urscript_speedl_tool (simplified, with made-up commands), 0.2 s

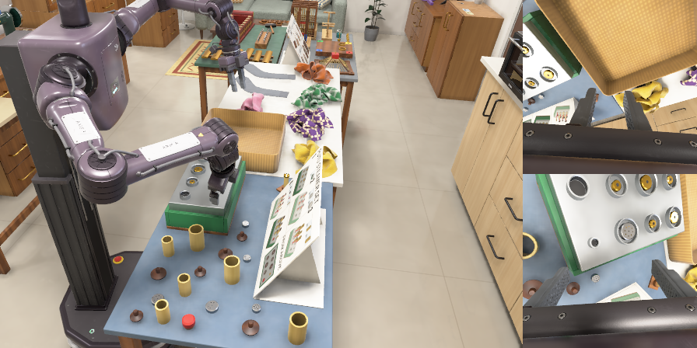R -97 750 995, -7 85 52, 28 -48 83, 110. L -67 631 1449, 20 97 -17, 65 0 76, 36. Base. Camera 937, 2 58 81, 100 -3 0

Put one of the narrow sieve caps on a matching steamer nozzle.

right: speedl(in_tool([-0.016, 0.053, 0.073, 0.48, 0.02, -0.48]), a=5)
right: rq_move(0)
left: speedl(in_tool([0.001, 0.001, 0.000, 0.00, 0.00, 0.00]), a=5)
left: rq_move(171)
set_base([0.000, 0.000, 0.00])
